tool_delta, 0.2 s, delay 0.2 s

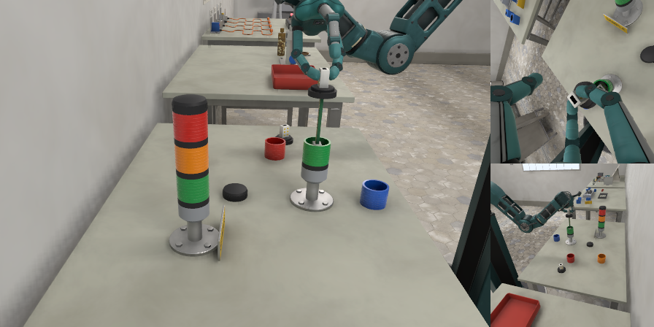R 144 153 730, 10 76 -64, -8 65 76, 44, tips 0 -59 152, 14 8 154, -14 8 154. Base. Camera 424, 1 42 91, 100 -2 0

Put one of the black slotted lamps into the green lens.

R502542550500500500486t500500500i486492492m515491492 B500500500
